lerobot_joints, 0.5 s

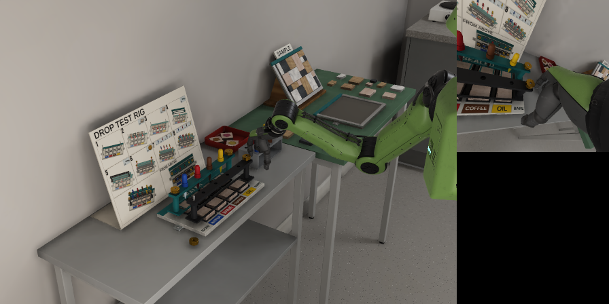R joints 22 29 99 -97 48, 544 -404 98, 0 0 -100, 60 -80 0, 50, tips 15 5 124, 15 96 124, 7 44 74, -10 40 66. Torso joints 767. Base. Camera 426 1174 972, 12 -87 -47, -99 -13 0
{"j1.pos": 22.4, "j2.pos": 28.9, "j3.pos": 98.5, "j4.pos": -96.6, "j5.pos": 47.7, "grip.pos": 52, "thumb_x.pos": 14.6, "thumb_y.pos": 5.5, "thumb_z.pos": 124.4, "index_x.pos": 15.2, "index_y.pos": 96.5, "index_z.pos": 123.7, "middle_x.pos": 6.7, "middle_y.pos": 43.8, "middle_z.pos": 73.8, "ring_x.pos": -10.0, "ring_y.pos": 40.2, "ring_z.pos": 65.5, "t1.pos": 767.2, "forward.pos": 0.0, "left.pos": 0.0, "turn_left.pos": 0.0}

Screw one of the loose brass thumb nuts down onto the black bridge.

{"j1.pos": 26.3, "j2.pos": 26.6, "j3.pos": 92.7, "j4.pos": -92.4, "j5.pos": 41.9, "grip.pos": 47, "thumb_x.pos": 14.6, "thumb_y.pos": 5.5, "thumb_z.pos": 124.4, "index_x.pos": 15.3, "index_y.pos": 87.4, "index_z.pos": 125.1, "middle_x.pos": 6.7, "middle_y.pos": 43.4, "middle_z.pos": 73.4, "ring_x.pos": -10.0, "ring_y.pos": 39.9, "ring_z.pos": 65.8, "t1.pos": 767.1, "forward.pos": -0.3, "left.pos": 0.0, "turn_left.pos": 0.0}
